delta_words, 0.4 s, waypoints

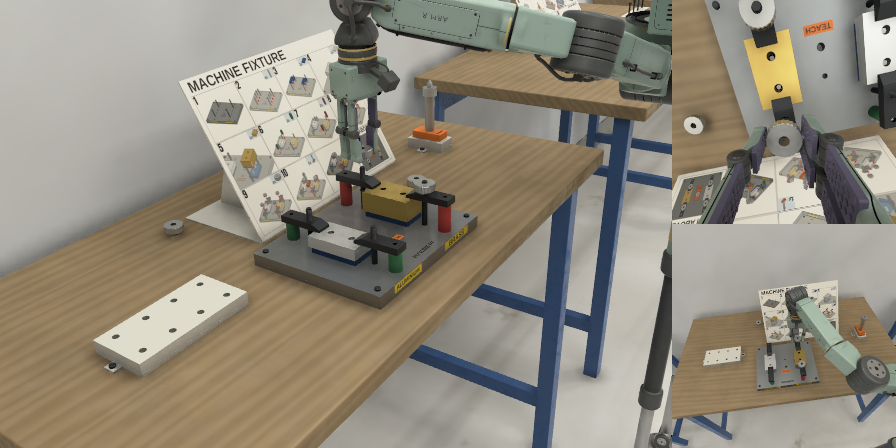R 18 442 1154, 0 100 0, -76 0 -64, 34. Base. Camera 581, -3 45 89, 100 6 0

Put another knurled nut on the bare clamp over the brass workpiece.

R left 1 down 8 near 2 ccw 1 close 4 B500500500
